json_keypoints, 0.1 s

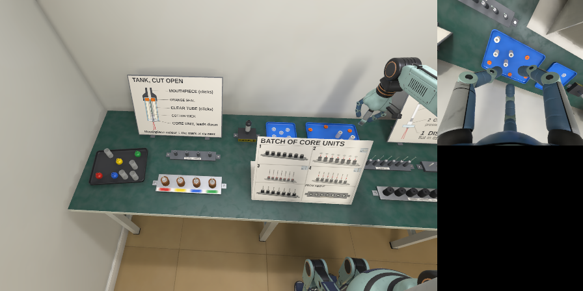R 580 33 223, 0 0 -100, 10 100 0, 33, tips 0 -24 147, 21 12 147, -21 12 146. Base. Camera -68 586 996, 54 4 -84, 5 -100 -2
{"arm": {"points": [580.2, 33.5, 343.4, 577.5, 6.9, 223.4, 582.7, 59.6, 223.3], "thumb": [0.0, -24.2, 146.9], "index": [21.3, 12.0, 146.9], "middle": [-21.3, 12.4, 146.3]}, "base": [0.0, 0.0, 0.000]}

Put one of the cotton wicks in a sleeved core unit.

{"arm": {"points": [580.7, 33.6, 343.0, 577.8, 7.2, 223.1, 583.0, 59.4, 222.9], "index": [21.2, 11.9, 146.4], "middle": [-21.3, 12.6, 146.2]}, "base": [22.9, -1.0, 0.000]}
